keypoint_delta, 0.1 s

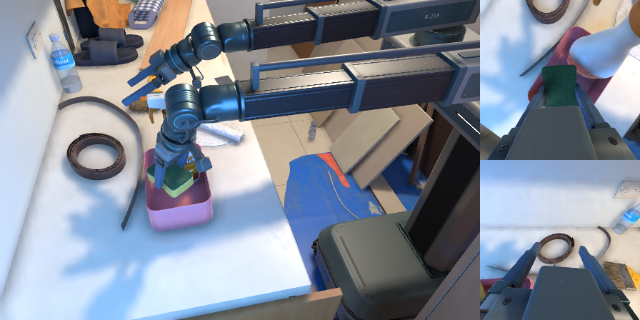R -282 497 797, -85 53 -6, -7 0 100, 80. L -166 595 592, -27 94 22, 63 0 78, 55. Camera 1610, 0 68 73, 100 0 0

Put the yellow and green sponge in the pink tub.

R500500500 L505500506510499498504499515
